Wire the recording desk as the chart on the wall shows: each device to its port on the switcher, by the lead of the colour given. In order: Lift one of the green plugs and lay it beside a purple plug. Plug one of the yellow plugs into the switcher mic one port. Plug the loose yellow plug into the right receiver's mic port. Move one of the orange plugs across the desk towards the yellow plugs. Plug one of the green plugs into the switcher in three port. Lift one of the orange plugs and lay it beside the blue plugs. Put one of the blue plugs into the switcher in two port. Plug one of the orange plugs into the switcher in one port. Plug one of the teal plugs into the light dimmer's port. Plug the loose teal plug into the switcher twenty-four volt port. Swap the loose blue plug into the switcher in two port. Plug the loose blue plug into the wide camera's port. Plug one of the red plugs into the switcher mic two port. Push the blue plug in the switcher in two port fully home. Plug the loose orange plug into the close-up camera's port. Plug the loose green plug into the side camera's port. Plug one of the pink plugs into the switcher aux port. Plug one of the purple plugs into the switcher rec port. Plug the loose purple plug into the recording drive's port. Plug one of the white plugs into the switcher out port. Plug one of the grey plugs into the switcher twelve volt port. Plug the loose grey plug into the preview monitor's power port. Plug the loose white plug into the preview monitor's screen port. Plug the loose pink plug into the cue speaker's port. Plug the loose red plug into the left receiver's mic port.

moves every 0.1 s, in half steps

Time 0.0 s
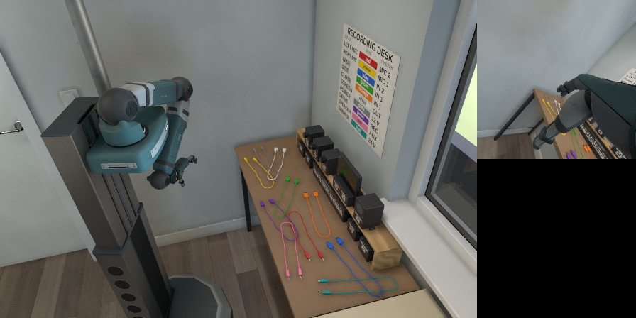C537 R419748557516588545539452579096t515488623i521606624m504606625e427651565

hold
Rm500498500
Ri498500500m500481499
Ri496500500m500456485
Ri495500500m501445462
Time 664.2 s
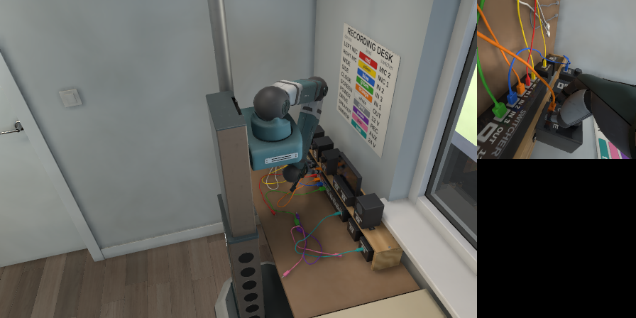C537 R567771576582552522479493597006t517532625i517561626m507545562e559668576

hold
R500500500500500500500
hold
hold
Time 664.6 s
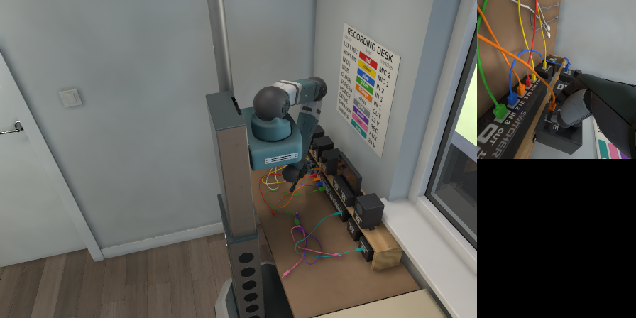C537 R566771576582552522478493597007t517532625i517561626m507545562e559668576

hold
hold
R500500498496496491500
R500500500493492484500
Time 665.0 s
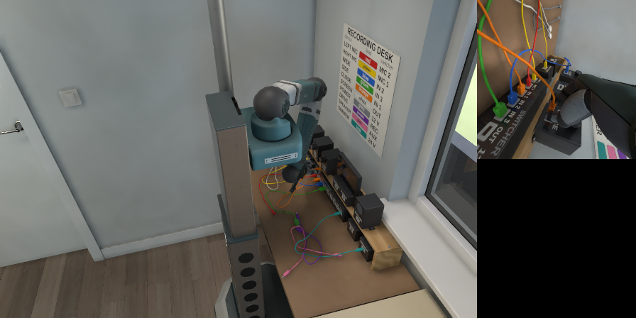C537 R566771576584549523476496597006t517532625i517561626m507545562e558668576

R500500500494494488500
hold
hold
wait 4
R506500501
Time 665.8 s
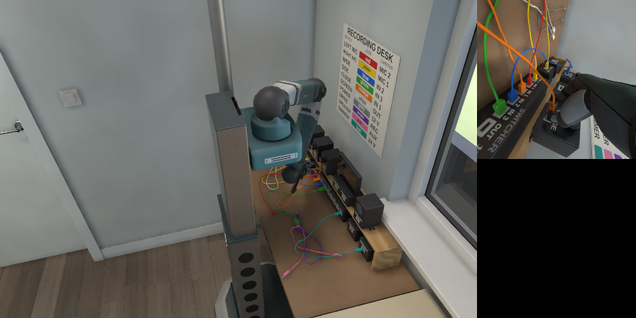C537 R566771576585547524474498597006t517532625i517561626m507545562e558669576

R510500502500502500500
R512500503500504500500
R512500503
R511500505
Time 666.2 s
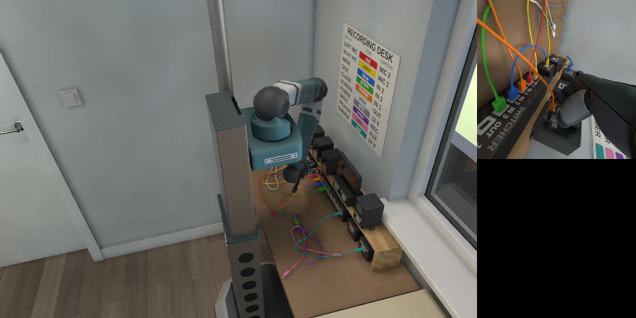C537 R568771576586547522476498597006t517532625i517561626m507545562e559668576

R513500505500502500500
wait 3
Rt500518494
hold
hold
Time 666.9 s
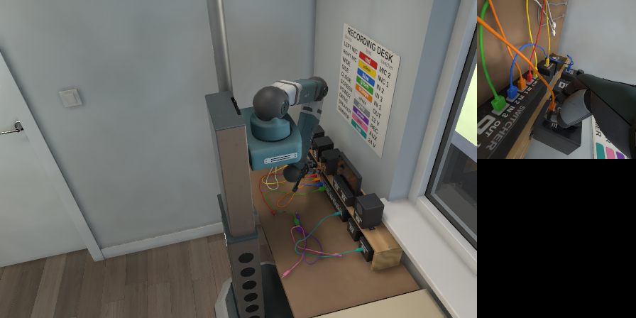C537 R569771577586547522476498597006t517532624i517561626m507545562e560668575

hold
R509502504492496490500t501526490i503472487
R511502505485490478500t502528489i504470485
R516502504484488474500
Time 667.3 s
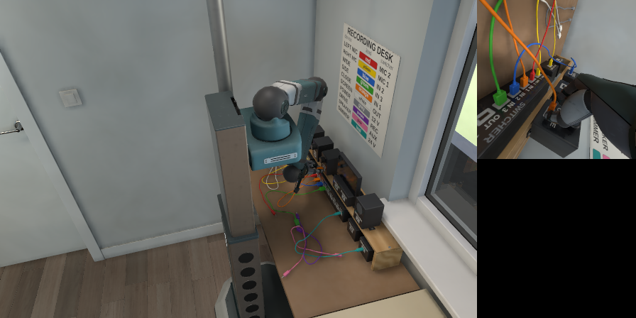C537 R569771577589540523472508596006t518532624i517560626m507545562e560668576

R519504505482490473500t501528489i504470486
R523504505482490473500t501529488i505471487
R524500503483492476500
R521500505490496483500
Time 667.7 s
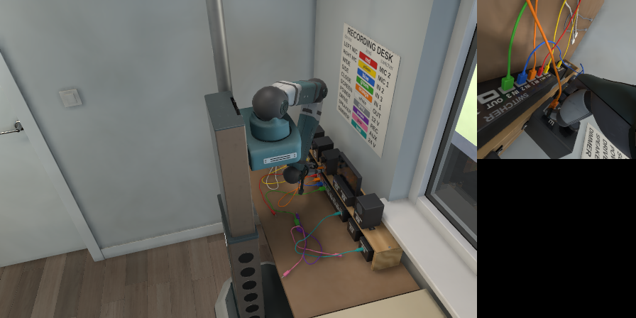C537 R571771576593528525467525591003t521538623i515565626m507545562e560669575

R519500508497500493500
R512500509508506508500
R506500510518510521500
R502500509521512525500
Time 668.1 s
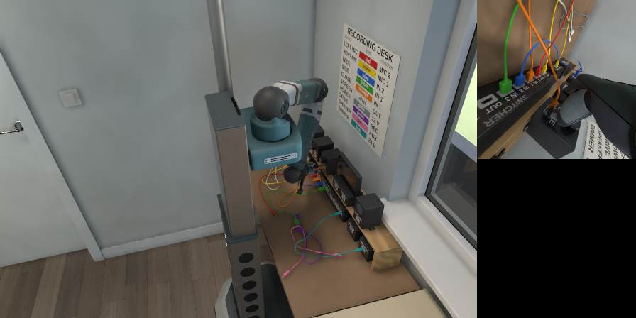C537 R570771576591534524469516594003t520536623i515564626m507545562e560669575

R498498508520512527500
R500498508519512525500
R503500507517512522500
R501500504511508513500i506471487
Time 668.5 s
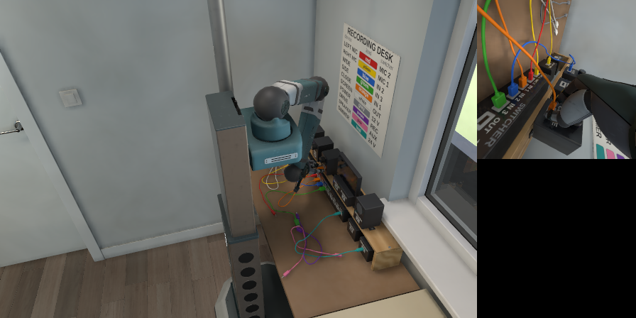C537 R570771577586546521476499597005t518534624i515562626m507545562e560667575

hold
Rt503528488
R501500504
hold
Ri505472488
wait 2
Rt502515495i502485495
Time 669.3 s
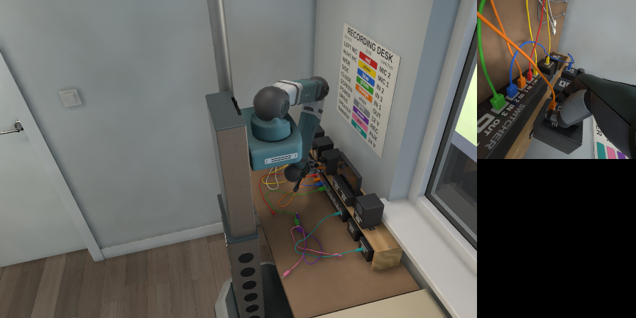C537 R570771577586547521477498597005t518533624i517562626m507545562e560667575

Rt499500500i499500500
Rt500498500i499502500
Rt500497500i499504500
Rt499495499i499506499m500500502
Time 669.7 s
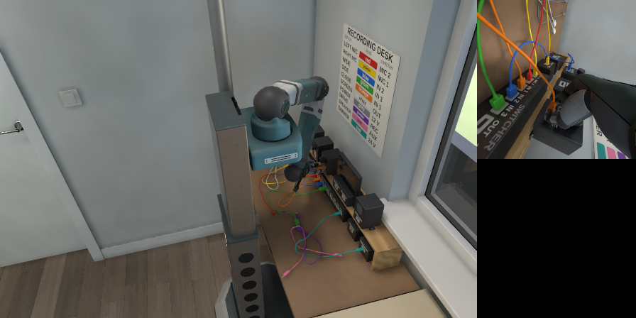C537 R570771577586547521477498597011t518529624i515565626m507545562e560667575

Rt498496499i499504499m500497504
R500500500t498497500m500499505
Rt498500501m499499507
R495494497i500499500m499500506
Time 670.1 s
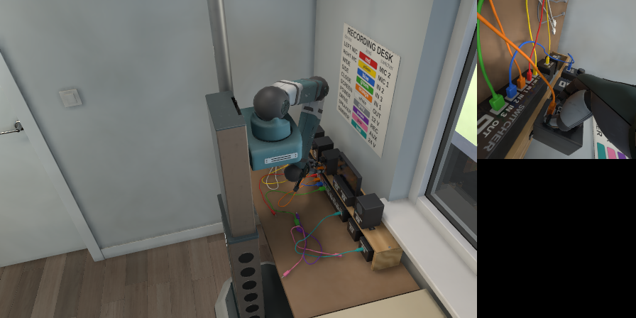C537 R570771577586547521477498597015t516526624i515568625m506543569e560667575

R485484494500498500500t499501500m500501504
R473478485500496500500m500500502
R464480471500496500500m500500502
R468486470500496500500m500500502
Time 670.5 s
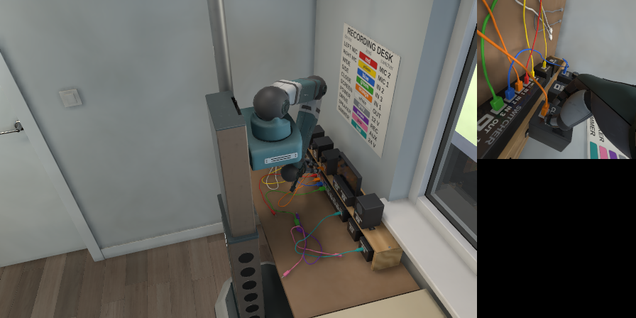C537 R564767573585547524474498597014t515527624i515567625m506543573e558667577

R483494484m500500502
hold
hold
hold
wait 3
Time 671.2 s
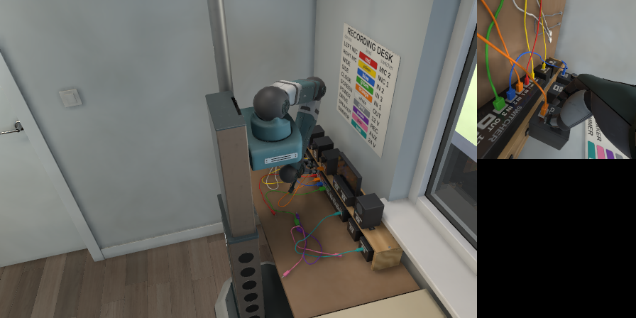C537 R563767572585547524473498596014t515527624i515567625m506543574e558668577

B496500500
B486500500
R498498500 B472500500
B459500501
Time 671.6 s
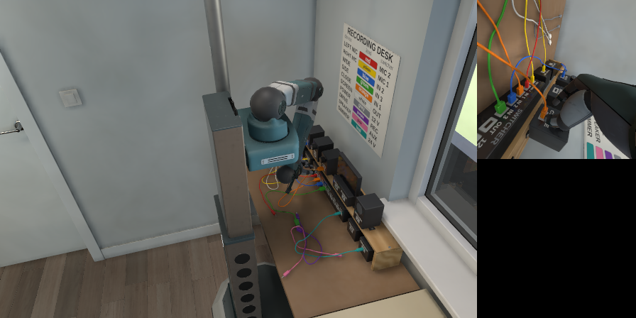C537 R558767571585547524473498596014t515527624i515567625m506543574e552668576

B448500501
B441500501
B438500501
B440500501
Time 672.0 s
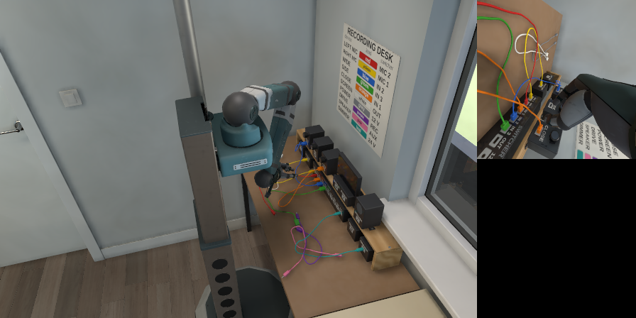C537 R534767566585547525473498596014t515527624i515567625m506543574e529668571

B446500501
B456500500
B469500500
B483500500
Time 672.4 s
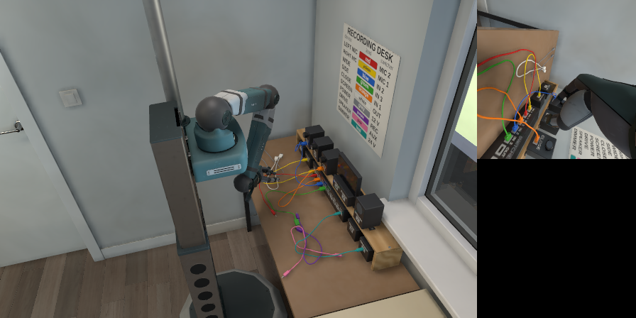C537 R515766562585547525473498596014t515527624i515567625m506543574e510668567

hold
hold
hold
hold
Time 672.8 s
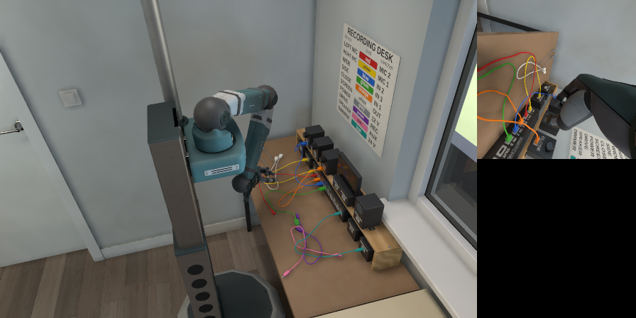C537 R514767562585547525473498596014t515527624i515567625m506543574e509668567

R499498498500502502500t500499500i500501500
R506496491504508509500t500498500i500502500
R512492484506514518500t500498500
R513486480509520523500
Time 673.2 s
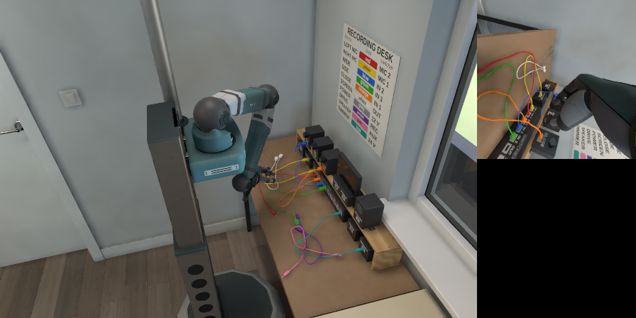C537 R515766560583552521479494598016t515525624i515569625m506543574e511666566

R513484478510522527500
R516486475510524527500
R516488475511526525500
R516488475512526526500
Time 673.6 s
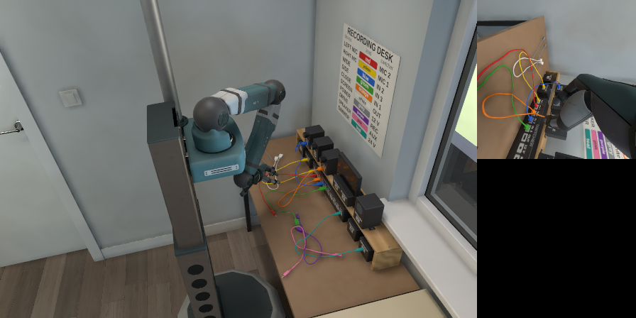C537 R517764555574566512498485599017t515525624i515569625m506543574e517661562

R516488477512526526500
R516490477513526524500
R516492475513526524500
R516492475511528523500
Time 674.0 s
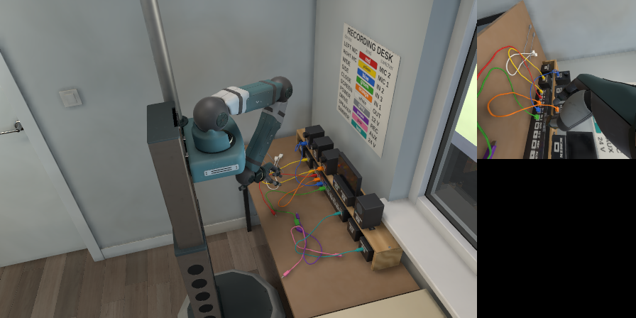C537 R520762551564576506517478596017t515525624i515569625m506543574e524656558

R518492475513528522500
R516494475513528522500
R516494475513528522500
R516494477514528520500
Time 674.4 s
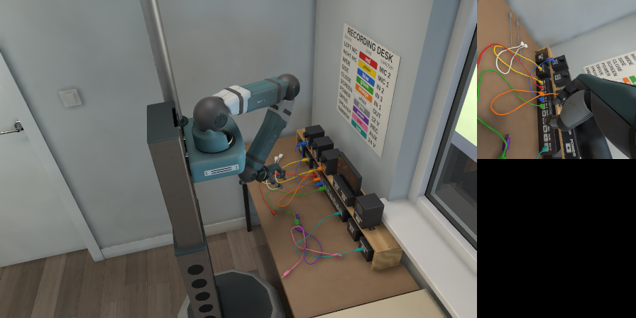C537 R523761545550587502543473586017t515525624i515569625m506543574e530651552

R516496477512526519500
R513496480511522515500
R508496483508518510500
R504498491505510505500
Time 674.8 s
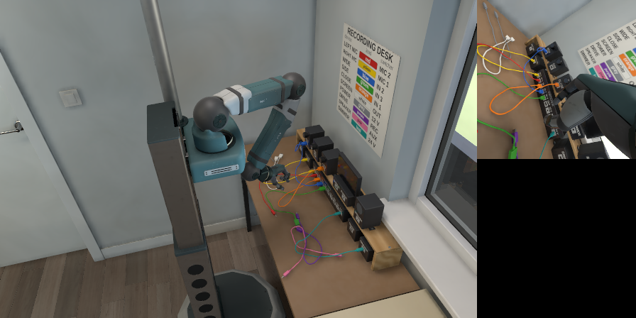C537 R525760541540592501560473575017t515525624i515569625m506543574e534648546

hold
hold
hold
R500504500
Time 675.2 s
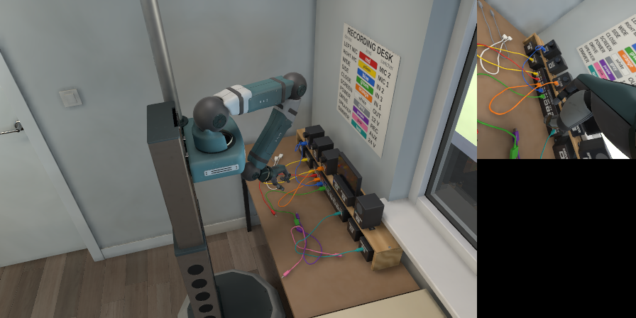C537 R525760541539592502561472574017t515525624i515569625m506543574e534648546

R500516500e502514500
R500530500e500530500
R500544500e500542500
R500548500e500548500
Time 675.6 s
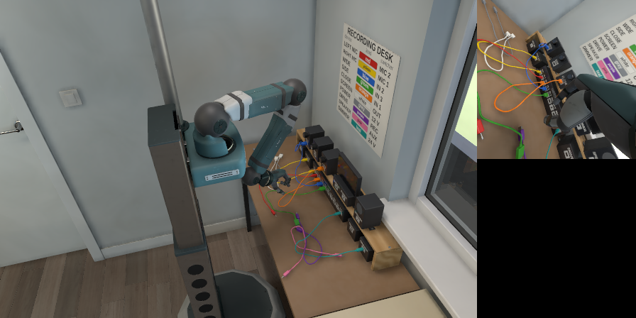C537 R525768541540592501561472574017t515525624i515569625m506543574e534654546

R500550500e500548500
R500544500e500542500
R500536500e500536502
R500534500e500534500
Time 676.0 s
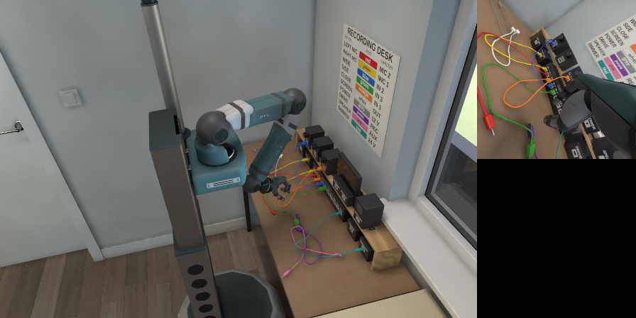C537 R525777541540592501561472574017t515525624i515569625m506543574e534663546

R500534500e500534500
R500532500e502530500
R500528500e502528500
R500516500e502518500
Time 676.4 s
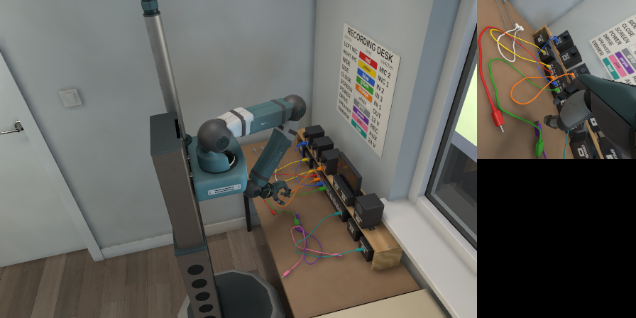C537 R525783541540592501561472574017t515525624i515569625m506543574e534670546

hold
R500500500
hold
hold
hold
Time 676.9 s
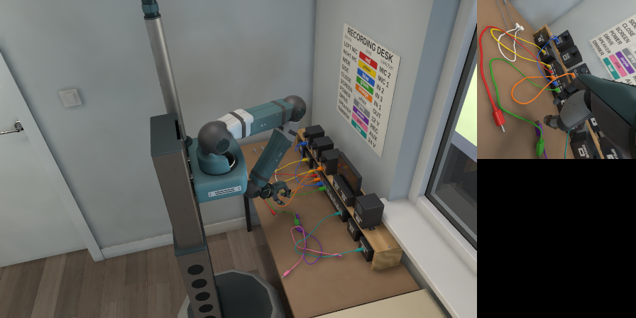C537 R525783541540592501561473574017t515525624i515569625m506543574e534671546

B505500500
B518500500
B533500500
R506502501500500502500 B541500500
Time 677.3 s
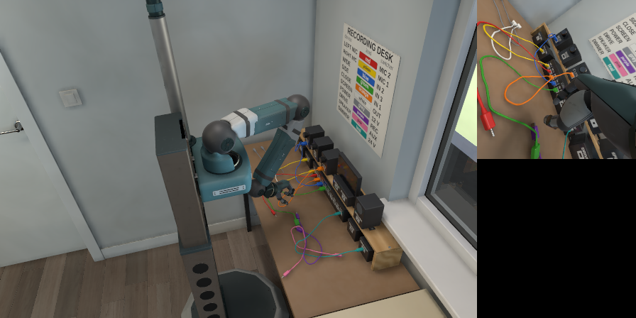C537 R532783542540592502561472574017t515525624i515569625m506543574e541671547

B538500500
B525500500
hold
hold
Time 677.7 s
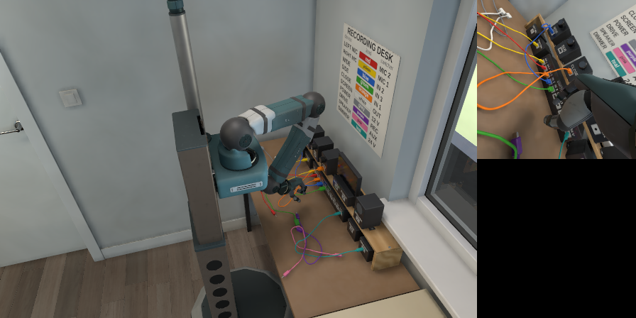C537 R543783545539592501561473574017t515525624i515569625m506543574e552670550

hold
hold
hold
R498500489504510507500
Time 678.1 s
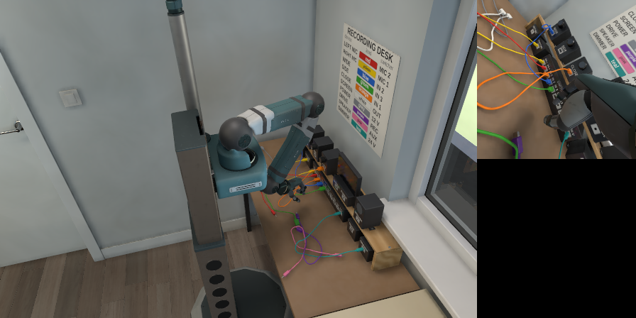C537 R543783544539592501561473574017t515525624i515569625m506543574e552671550

R496498481511520513500
R496500474515526516500
R497500470514528518500
R497500470514530518500
